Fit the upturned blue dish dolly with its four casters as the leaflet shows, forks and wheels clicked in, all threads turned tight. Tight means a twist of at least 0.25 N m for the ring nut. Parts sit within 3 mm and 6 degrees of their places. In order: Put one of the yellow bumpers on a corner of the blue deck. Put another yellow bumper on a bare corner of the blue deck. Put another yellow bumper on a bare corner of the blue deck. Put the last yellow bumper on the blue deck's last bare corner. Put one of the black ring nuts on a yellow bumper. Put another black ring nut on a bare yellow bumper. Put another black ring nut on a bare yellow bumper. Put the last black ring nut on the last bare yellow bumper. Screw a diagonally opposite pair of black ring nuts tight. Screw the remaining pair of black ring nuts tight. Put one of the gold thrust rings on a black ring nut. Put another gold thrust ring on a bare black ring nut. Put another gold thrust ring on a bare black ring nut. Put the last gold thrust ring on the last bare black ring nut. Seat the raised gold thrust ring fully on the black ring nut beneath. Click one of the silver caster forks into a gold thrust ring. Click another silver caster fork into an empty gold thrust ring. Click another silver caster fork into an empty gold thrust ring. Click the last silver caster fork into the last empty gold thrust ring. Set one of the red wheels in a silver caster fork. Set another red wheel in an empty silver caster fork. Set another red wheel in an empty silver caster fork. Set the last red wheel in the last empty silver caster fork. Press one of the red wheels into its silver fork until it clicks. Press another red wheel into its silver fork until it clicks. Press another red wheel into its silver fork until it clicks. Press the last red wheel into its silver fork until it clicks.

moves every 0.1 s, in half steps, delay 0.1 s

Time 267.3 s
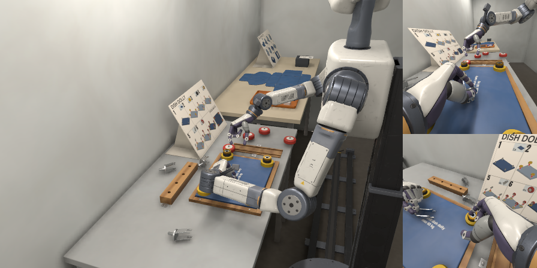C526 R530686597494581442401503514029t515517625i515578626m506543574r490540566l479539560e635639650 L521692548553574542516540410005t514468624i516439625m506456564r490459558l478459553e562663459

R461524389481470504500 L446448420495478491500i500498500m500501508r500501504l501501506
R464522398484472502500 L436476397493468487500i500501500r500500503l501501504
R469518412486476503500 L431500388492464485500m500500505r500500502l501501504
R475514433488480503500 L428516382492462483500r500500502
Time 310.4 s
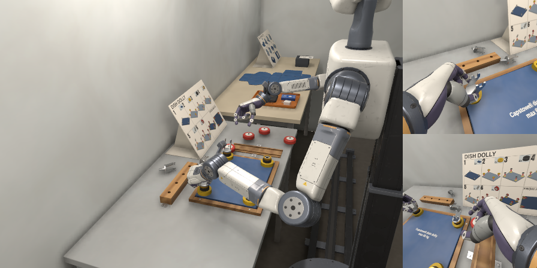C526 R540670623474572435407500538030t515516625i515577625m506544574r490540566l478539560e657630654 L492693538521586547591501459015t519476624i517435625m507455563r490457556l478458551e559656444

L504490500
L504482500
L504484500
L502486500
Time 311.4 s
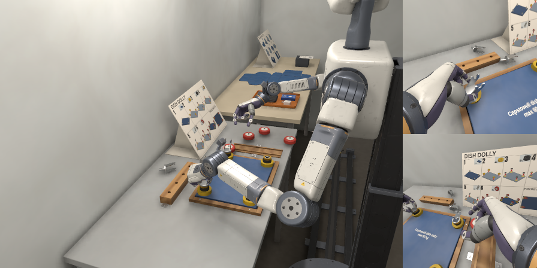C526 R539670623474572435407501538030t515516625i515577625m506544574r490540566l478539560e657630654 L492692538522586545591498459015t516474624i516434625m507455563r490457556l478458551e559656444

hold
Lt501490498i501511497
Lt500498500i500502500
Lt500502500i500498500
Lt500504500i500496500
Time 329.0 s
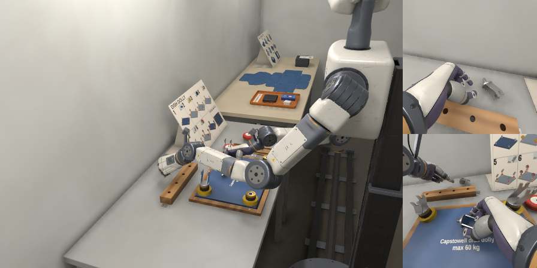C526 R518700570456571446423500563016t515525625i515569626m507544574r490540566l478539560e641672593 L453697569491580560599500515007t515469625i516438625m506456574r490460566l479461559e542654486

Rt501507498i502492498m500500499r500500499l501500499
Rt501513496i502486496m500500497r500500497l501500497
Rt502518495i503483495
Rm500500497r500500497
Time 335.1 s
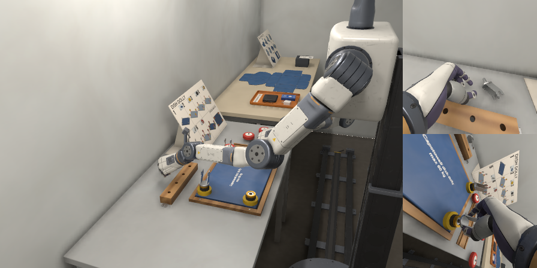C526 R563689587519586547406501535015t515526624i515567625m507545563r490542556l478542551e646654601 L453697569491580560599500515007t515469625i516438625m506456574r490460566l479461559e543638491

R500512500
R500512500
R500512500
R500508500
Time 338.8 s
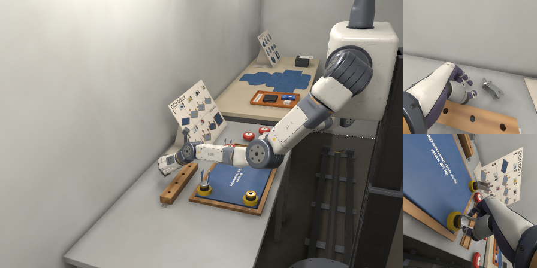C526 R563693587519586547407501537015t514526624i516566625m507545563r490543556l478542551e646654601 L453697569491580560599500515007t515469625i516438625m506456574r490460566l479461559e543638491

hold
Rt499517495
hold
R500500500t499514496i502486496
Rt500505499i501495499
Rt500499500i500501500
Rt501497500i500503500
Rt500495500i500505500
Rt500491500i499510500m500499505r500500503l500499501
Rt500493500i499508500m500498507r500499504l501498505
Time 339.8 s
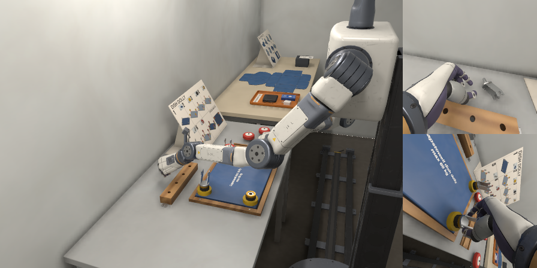C526 R563693587520586547407501537021t514522624i516571625m507545563r490543556l478542551e646654601 L453696569491580560599500515007t515469625i516438625m506456574r490460566l479461559e543638491

Ri499505500m500498508r500496505l500499504
Rt501499500m499500506r500498506l500499503
Rm499501504r500500504l500500502
Rm500501503r500501503
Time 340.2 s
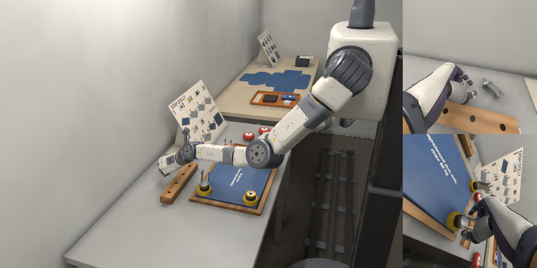C526 R563693587520586547407501537029t515516624i515577625m506543572r490540563l478540555e646654601 L453696569491580560599500515007t515469625i516438625m506456574r490460566l479461559e543638491

Rr500500502l501500502
Rm500500501
Rl500500502
Rr500500501l500500502
hold
R500498500
Re498508500 Le500508496
Re498518500 L500498500e501520492
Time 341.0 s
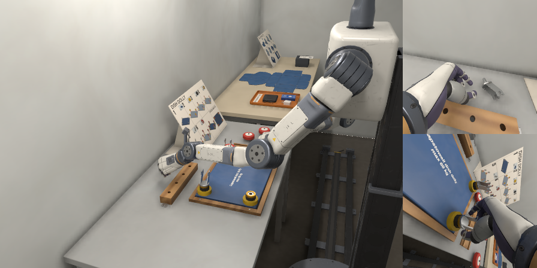C526 R563693587520586547407501537029t515516624i515577625m506544574r490541566l478540559e646654601 L453696569491580560599500515007t515469625i516438625m506456574r490460566l479461559e543638491

Re496530500 Le501532488
Re494536499 Le499538486
Re492540499 Le498540484
Re490542499 Le498542484
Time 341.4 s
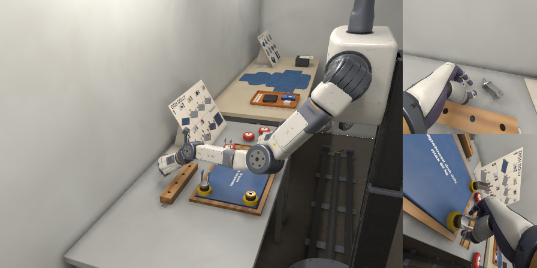C526 R563693587519586547407501537029t515516624i515577625m506544574r490541566l478540559e646659601 L453696569491580560599500515007t515469625i516438625m506456574r490460566l479461559e543643489

Re490542497 Le497540486
Re490540497 L500500500e497536490
R500500500e492532497 Le497528492
R500502500e492522499 L500502500
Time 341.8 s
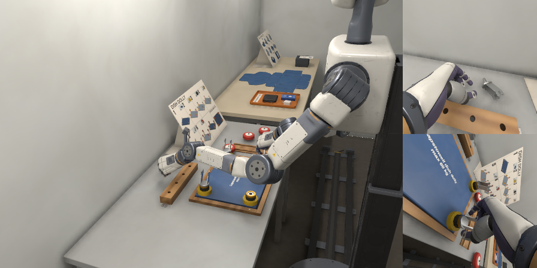C526 R563693587520586546407501537029t515516624i515577625m506544574r490541566l478540559e644666601 L453696569491580560599500515007t515469625i516438625m506456574r490460566l479461559e542651487

Re496512500
hold
R500500500 L500500500
hold
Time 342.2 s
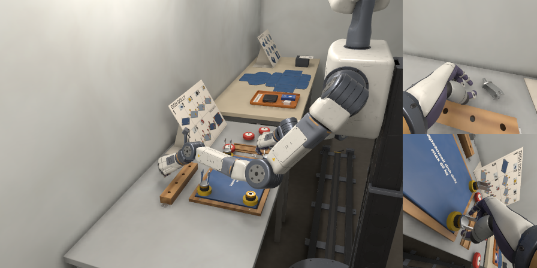C526 R563693587520586547407501537029t515516624i515577625m506544574r490541566l478540559e643670601 L453696569491580560599500515007t515469625i516438625m506456574r490460566l479461559e542654486

hold
R497472490e493504475 L488512523502502500500
R492440483498500500500 L475522544504502500500
R480410502481500506500 L474532554504502500500
R470404535462502514500 L481534544502502500500
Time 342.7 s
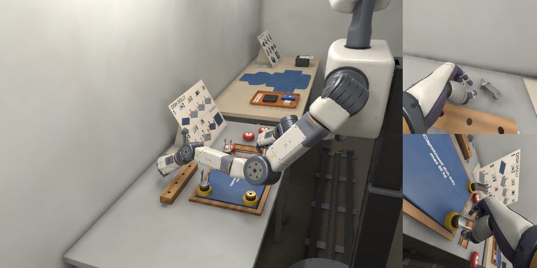C526 R562686585519587546407501537029t515516624i515577625m506544574r490541566l478540559e640670597 L451699574492579561599500514007t515469625i516438625m506456574r490460566l479461559e539650494

R461412568441502522500 L490532533
R457430588431500527500 L496524524
R454448598424500530500 L499514512
R454464598424502532500 L500506504
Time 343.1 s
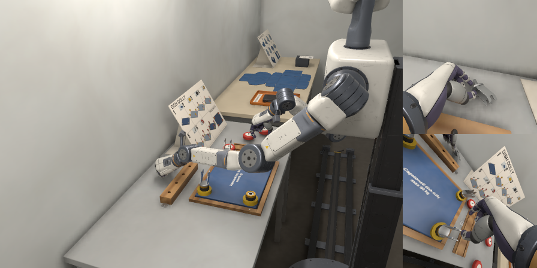C526 R556672594509598515407502537029t515516624i515577625m506544574r490541566l478540559e639670600 L449704580492578562599500513007t515469625i516438625m506456574r490460566l479461559e538647500

R454484598424502532500
R456500594424502532500 L500500500
R461514588431502529500
R464522577439502526500
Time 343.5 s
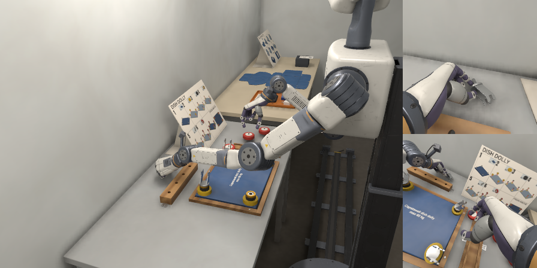C526 R546668611488593466407501536029t515516624i515577625m506544574r490541566l478540559e641669604 L449705580492578562599500513007t515469625i516438625m506456574r490460566l479461559e538646502

R472522559454502521500
R480518542464502516500
R490510521481502510500
R495504508
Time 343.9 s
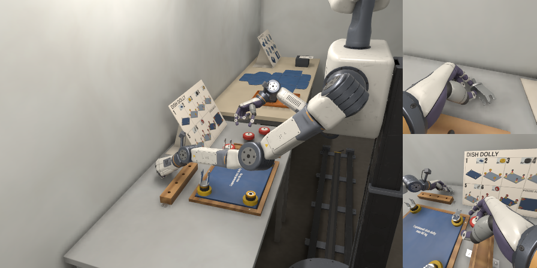C526 R540671622475574438407500537029t515516624i515577625m506544574r490541566l478540559e638669605 L449705580492578562599500513007t515469625i516438625m506456574r490460566l479461559e538646502

hold
R500500500500500500500
hold
hold
Lt500494500i500504501
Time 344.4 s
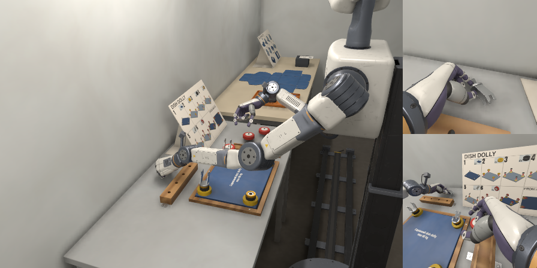C526 R539671623473571435407500538029t515516624i515577625m506544574r490541566l478540559e638669604 L449705580492578562599500513007t515469625i516438625m506456574r490460566l479461559e538646502

hold
Lt500494500i500505500
Lt500494500i501507500
Lt500495500i501507500
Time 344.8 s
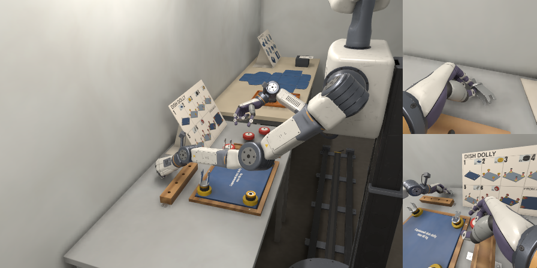C526 R539671623473571435407500538029t515516624i515577625m506544574r490541566l478540559e638669604 L449705580492578562599500513000t515462625i516443626m506456574r490460566l479461559e538646502

Lt500495499i501507499
Lt500492497i501509496l500500499
Lt501484493i502515493m500500497r500500497l500500497
Lt502478490i504520490l501500497
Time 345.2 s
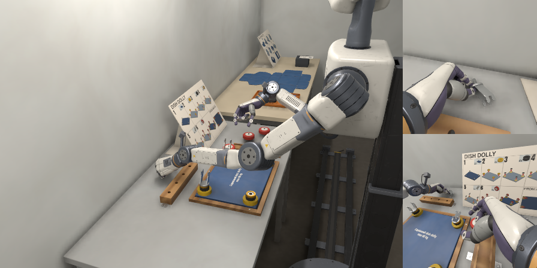C526 R539671623473571435407500538029t515516624i515577625m506544574r490541566l478540559e638669604 L449705580492578562599500513000t515461625i516445626m506456574r490460566l478460559e538646502

Lm500500497r500500497
Lt503480492i504521491m500500497r500500497l501499498
L500494500t503481492m500500497l501500498
L502468500m500500497r500500497l500500498
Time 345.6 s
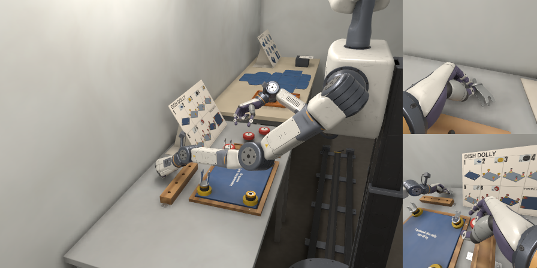C526 R539671623473571435407500538029t515516624i515577625m506544574r490541566l478540559e638669604 L449705580492578562599500513000t515459624i516445626m506456569r490460561l479460555e538646502

L508440499496504500500m500500497r500500497l500500498
R500500498 L536422498483514494500
L569422493467524489500m500500497r500499497l500499498
L595428494457532485500e484496456
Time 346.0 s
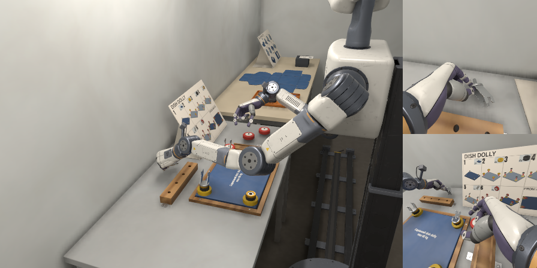C526 R539671623473571435407500538029t515516624i515577625m506544574r490541566l478540559e638669604 L453694580497582557600499508000t515459624i516445626m506456566r490460559l479460553e538648497

L605436495451536487500m500500497l500499498e479488468
L611446496447540488500
L613458496445540490500m500499498r499499499l500499499
L617474496442542494500
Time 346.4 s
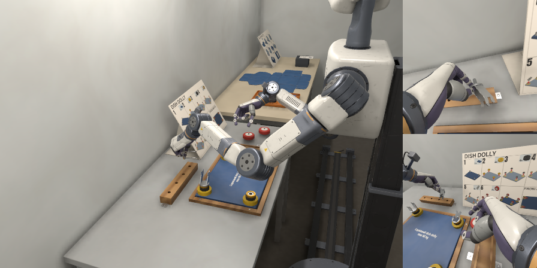C526 R539671623473571435407500538029t515516624i515577625m506544574r490541566l478540559e638669604 L473683577512596527599491487000t515459624i516445626m506456564r490459557l478459551e535647490

L619488494442542498500
L615502496445540502500r500498499
L609512495447536503500
L599522496453532505500e505496529
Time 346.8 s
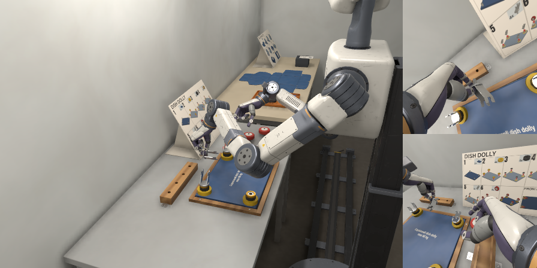C526 R539671623473571435407500538029t515516624i515577625m506544574r490541566l478540559e638669604 L495681574514598487593483467000t515459624i516445626m506455563r490457556l478458551e534645493

L591528497457530508500
L581532496463528510500
L573534498467524509500
L555536498475518505500
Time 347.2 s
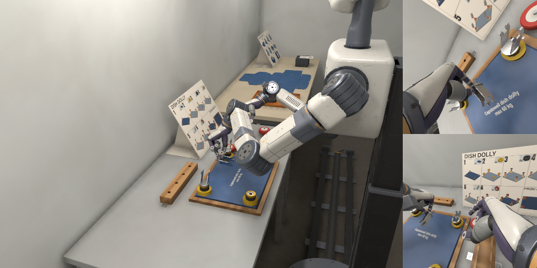C526 R539671623473571435407500538029t515516624i515577625m506544574r490541566l478540559e638669604 L512686572503591459586477455000t515459624i516445626m506455563r490457556l478458551e536646498

L536540500483512504500
L516542498
L506538499
L500530500
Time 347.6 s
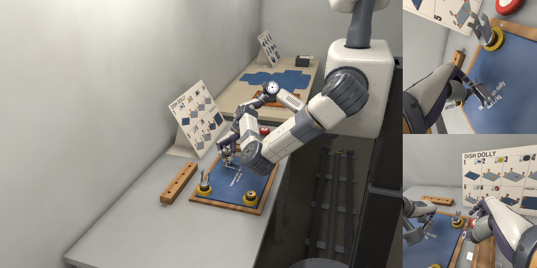C526 R539671623473571435407500538029t515516624i515577625m506544574r490541566l478540559e638669604 L518694572497587451584475451000t515459624i516445626m506455563r490457556l478458551e540648500

L500522500
hold
L500504500
hold
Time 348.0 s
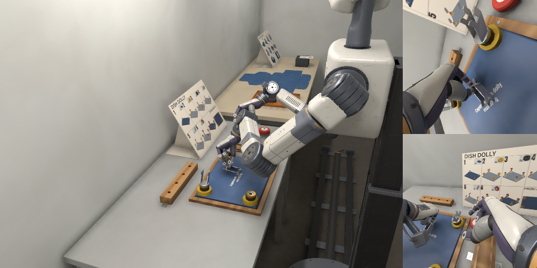C526 R539671623473571435407500538029t515516624i515577625m506544574r490541566l478540559e638669604 L518697572497587451584475451000t515459624i516445626m506455563r490457556l478458551e541649500

hold
Lt502490496i502511496
Lt501500500i500501500
Lt500502500i500498500
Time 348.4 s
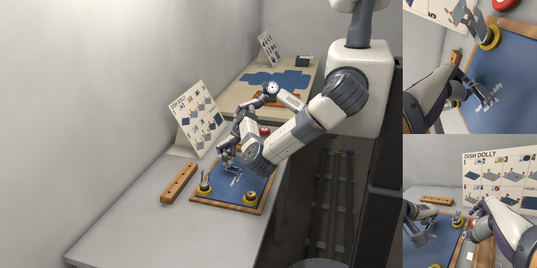C526 R539671623473571435407500538029t515516624i515577625m506544574r490541566l478540559e638669604 L518697572497587451584475451000t515460624i516445626m506455563r490457556l478458551e541649500

Lt500504500i499496500
Lt500510500i499490499m500500502r500501502l500501501
Lt500525500i499477499m500502506r500504503l500500503
Lt500520500i499481499m500501504r500501505l500501503
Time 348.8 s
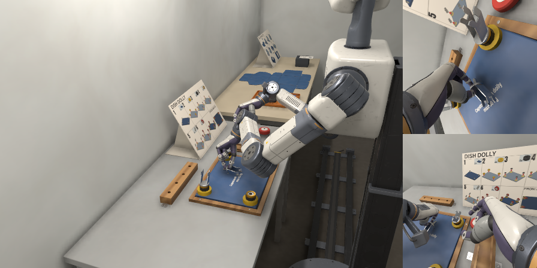C526 R539671623473571435407500538029t515516624i515577625m506544574r490541566l478540559e638669604 L518697572497587451584475451011t515471624i515435625m506455565r490458557l478459552e541649500

Li500488500m500501507r500501503l501502506
Lm500500506r500499505
Lr500501505l500500503
Lm500500503r500501505l500500502
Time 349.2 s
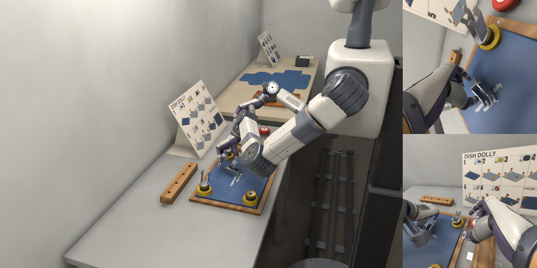C526 R539671623473571435407500538029t515516624i515577625m506544574r490541566l478540559e638669604 L518697572497587451584475451029t515484624i515423625m506456572r490459562l479461557e541649500

Lr500500502
Lm500500501r500500501
hold
L501484506r500500501l501500501
L500456518498500500500
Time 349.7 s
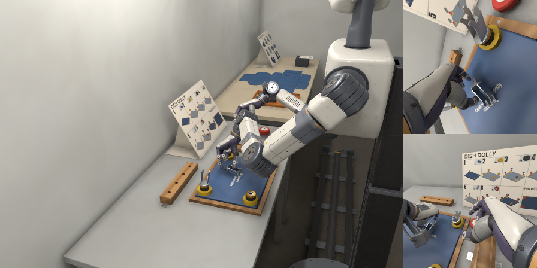C526 R539671623473571435407500538029t515516624i515577625m506544574r490541566l478540559e638669604 L518697572497587451584475451030t515484624i515423625m506456574r490460566l478460559e541649500

L502422522500508500500e478472520
L506396515502524502500e464466502
L512388501506546505500
L515394492507564507500
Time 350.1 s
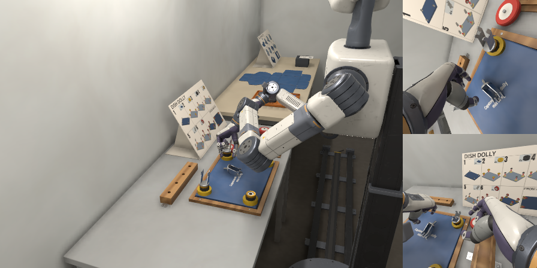C526 R539671623473571435407500538029t515516624i515577625m506544574r490541566l478540559e638669604 L519682575492587452579476443030t515484624i515423625m506456574r490460566l479460560e537645502

L516410484509576509500
L518432482511582509500
L516462482512582505500
L514490483512580503500
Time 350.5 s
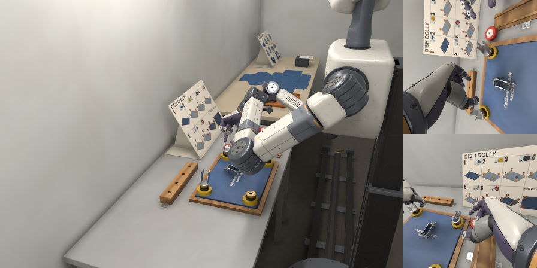C526 R539671623473571435407500538029t515516624i515577625m506544574r490541566l478540559e638669604 L521666573466589468543485411030t515484624i515423625m506456574r490460566l479460560e529639491

L512520481514580501500e487482390
L514546479514582499500
L512564481512576497500
L508574483513570495500
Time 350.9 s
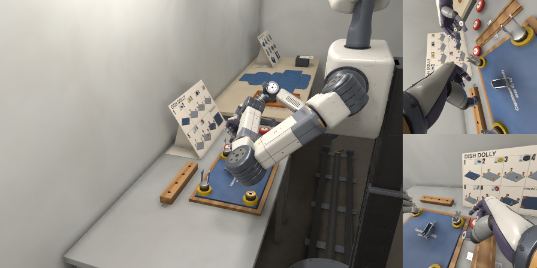C526 R539671623473571435407500538029t515516624i515577625m506544574r490541566l478540559e638669604 L523672570455590501485493401030t515484624i515423625m506456574r490460566l479460560e526635466

L505570488511556495500
L501558490508542497500
L501540494506528499500
hold
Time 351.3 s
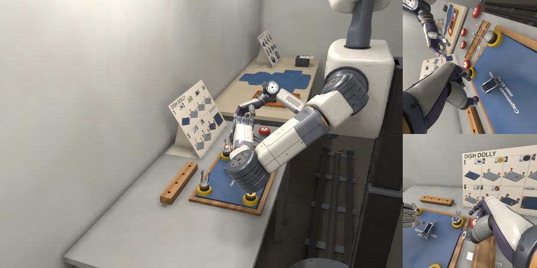C526 R539671623473571435407500538029t515516624i515577625m506544574r490541566l478540559e638669604 L524682569460590518457499410030t515484624i515423625m506456574r490460566l479460560e526633459

hold
hold
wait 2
L508522499505500513500
L516544498511500527500
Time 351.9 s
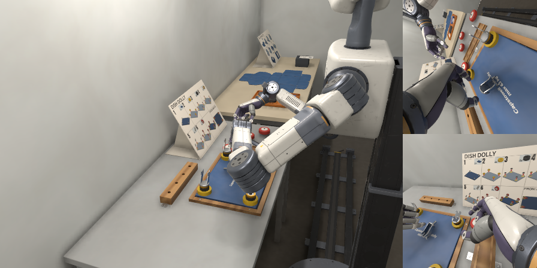C526 R539671623473571435407500538029t515516624i515577625m506544574r490541566l478540559e638669604 L524683569460589520454500411030t515484624i515423625m506456574r490460566l479460560e526633457

L527558495514500538500
L523556496516498540500
R500500500 L508554503511498531500
L491552507508500521500
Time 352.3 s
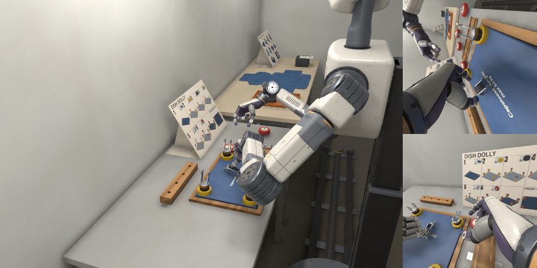C526 R539671623473571435407500538029t515516624i515577625m506544574r490541566l478540559e638669604 L527692568443578527455498411030t515484624i515423625m506456574r490460566l479460560e535643454

L479538512
L479528510
L485514506
hold
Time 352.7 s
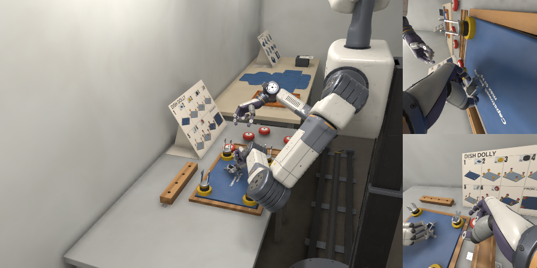C526 R539671623473571435407500538029t515516624i515577625m506544574r490541566l478540559e638669604 L524700570437572529455497411030t515484624i515423625m506456574r490460566l479460560e540648455

hold
hold
Lt500488500i500512500
hold
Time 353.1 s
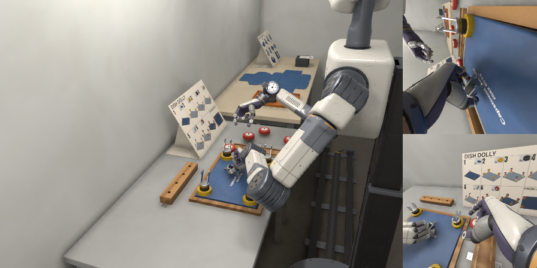C526 R539671623473571435407500538029t515516624i515577625m506544574r490541566l478540559e638669604 L524701570437572529455497411029t515484624i515423625m506456574r490460566l479460560e540648455

Lt500489500i500512500
Lt500491500i500503500
Lt501496499i501507498m500500499r500500499l500500499
Lt501490497i502513496m500500497r500500497l500500497
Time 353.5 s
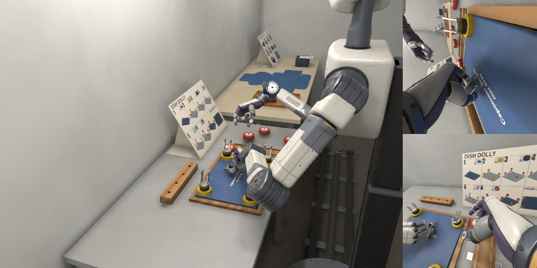C526 R539671623473571435407500538029t515516624i515577625m506544574r490541566l478540559e638669604 L524700570437572529455497411015t514474625i515431626m506456574r490460566l479460559e540648455

Lt502486495i503520494
Lt501484495i502517495m500500497r500500497
Lt501482495i502518495m500500497r500500497l501500498
Lt502482495i502517495m500500497l501499498
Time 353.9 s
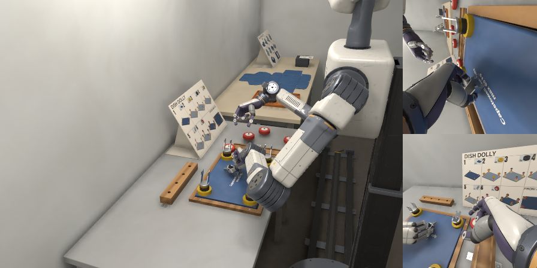C526 R539671623473571435407500538029t515516624i515577625m506544574r490541566l478540559e638669604 L524701570437572529455497411015t515475624i515434625m507456571r490460563l479460557e540648455

Lm500500497r500500497l501499498
Lm500500497r500500497l500500498
hold
L500494500m500500497r500499497l500500498
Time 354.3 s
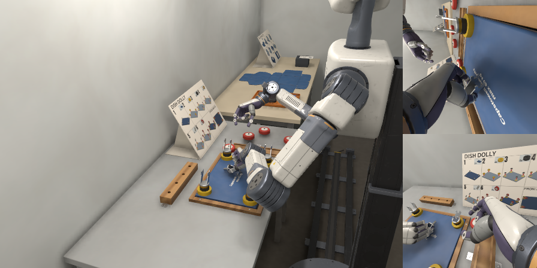C526 R539671623473571435407500538029t515516624i515577625m506544574r490541566l478540559e638669604 L524701570437572529455497411014t515474624i515434625m507456567r490460559l479460554e540648455

L500470498500498498500
L503442494501492494500m500500497l500499498
L506438477500474480500
L511452455498454464500t501483496m500499498r499499499
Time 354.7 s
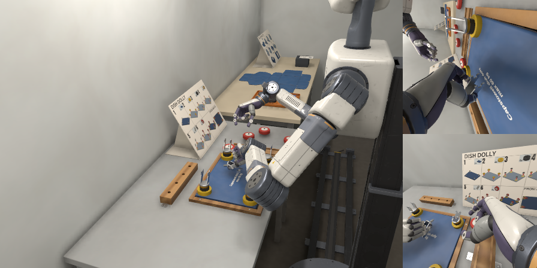C526 R539671623473571435407500538029t515516624i515577625m506544574r490541566l478540559e638669604 L524694570437573528458498409014t515474624i515434625m507456564r490459557l479459552e539646455

L514468439497442451500e523508472
L513472437497438447500
L513476437499436448500t501482495r500499499l500499499
L511478437499436448500
